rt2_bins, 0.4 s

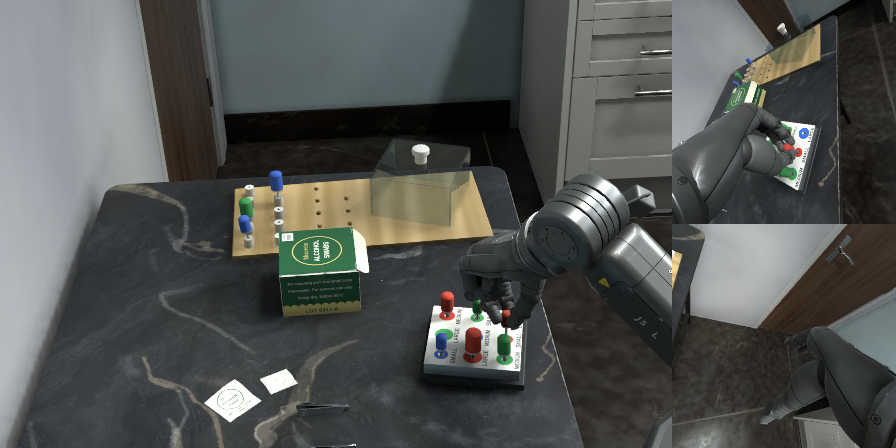R 565 -148 236, 0 0 -100, 100 0 0, 96, tips 15 -12 123, 21 106 124, 4 106 125, -13 107 122, -28 104 102. L 361 443 65, 4 -3 -100, -86 50 -5, 3, tips 16 -37 124, 24 -55 126, 6 -54 125, -10 -43 56, -22 -42 51. Camera 63 1330 796, 42 -73 -55, -88 -47 -5

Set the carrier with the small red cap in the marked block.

0 128 128 128 128 128 128 0 128 128 128 128 128 128 128 128 128 128 128 128 128 128 128 128 128 123 128 128 128 255 128 128 128 128 129 128 128 129 127 128 128 128 128 128 128
